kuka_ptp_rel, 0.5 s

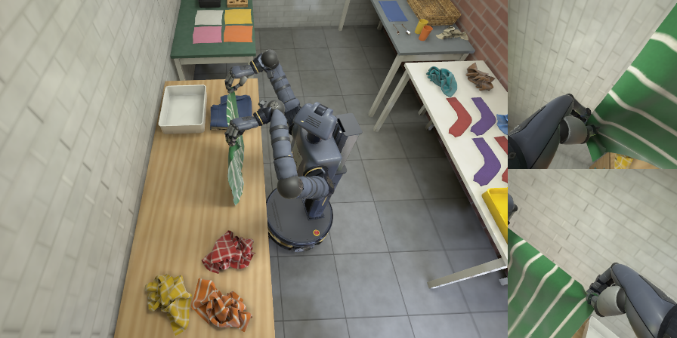R joints 151 56 -83 108 92 -88 54, 412 -211 550, 50 12 -86, 86 5 51, 0, tips 16 47 122, 18 56 126, 4 52 125, -13 48 121, -28 49 109. L joints 140 20 -76 98 69 -110 56, 453 69 534, 51 35 -79, -86 12 -50, 0, tips 13 -45 124, 24 -51 126, 3 -52 126, -13 -47 122, -28 -49 109. Torso joints 587. Base. Camera 481 768 1423, -9 -52 -85, -98 18 -1

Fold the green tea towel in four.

L: PTP_REL {A1 0.03, A2 0.00, A3 0.04, A4 0.03, A5 0.02, A6 -0.05, A7 0.02}
